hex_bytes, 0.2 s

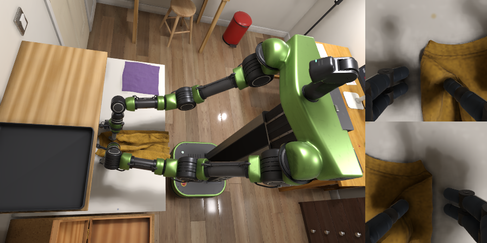R -122 1219 440, -32 95 -2, -35 -9 93, 45, tips 0 -32 145, 12 31 147, -12 30 147. L -121 1219 300, -33 94 -1, 27 10 96, 45, tips 0 32 145, 12 -31 147, -12 -31 147. Base. Camera 2041, 23 89 40, 97 -25 0

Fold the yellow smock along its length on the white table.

80481080483F8027F4B368008457E48007BD7F38007BD7F37FE7EA80B7B17ED807B418007AF7ED8008437F38008437F3800800800
